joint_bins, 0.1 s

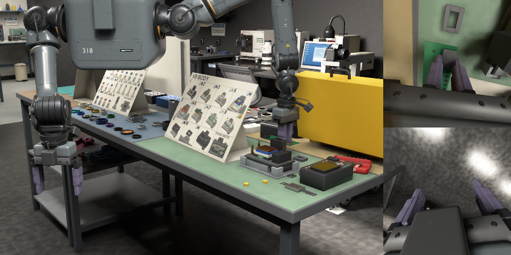R joints 25 -9 -30 83 15 -110 16, 511 -10 957, 0 0 -100, 0 -100 0, 94. L joints 13 121 -114 117 7 3 -55, -50 597 940, 0 1 -100, 73 -69 0, 21. Torso joints 682. Base. Camera 1501 492 1393, -96 -15 -26, -15 99 -2

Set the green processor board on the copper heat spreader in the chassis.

128 128 128 128 128 128 128 255 125 138 142 132 118 134 133 0 128 128 128 128
